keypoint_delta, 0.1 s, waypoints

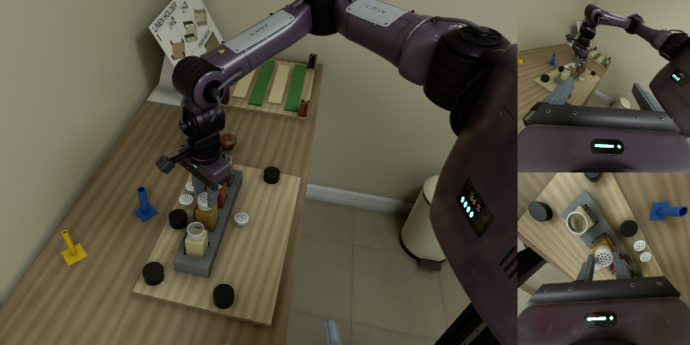R -73 661 595, 0 100 0, -73 0 69, 34. L 49 436 180, 2 16 99, 90 -44 6, 110. Camera 805, 5 70 71, 100 -7 0

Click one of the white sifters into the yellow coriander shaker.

R501504500493500507508500495 L499500500501501500501500500
